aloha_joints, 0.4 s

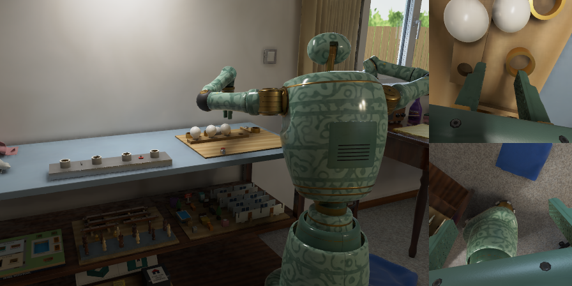R joints 137 72 -106 112 -119 124 16, 459 -369 171, 0 1 -100, -33 -94 -1, 110. L joints 94 52 -63 90 137 -139 20, 568 333 112, -2 -1 -100, 94 35 -2, 36. Torso joints 189. Base. Camera -1302 655 522, 95 -13 -28, -13 -99 1
[1.647, 0.901, -1.100, 1.567, 2.387, -2.426, 0.341, 0.32, 2.398, 1.262, -1.844, 1.961, -2.070, 2.165, 0.285, 1.00, 0.189, 0.000, 0.000, 0.000]

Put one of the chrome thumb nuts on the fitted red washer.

[1.696, 0.510, -1.092, 1.145, 2.188, -2.386, 0.241, 0.32, 2.398, 1.262, -1.844, 1.961, -2.069, 2.164, 0.285, 1.00, 0.189, 0.000, 0.000, 0.000]
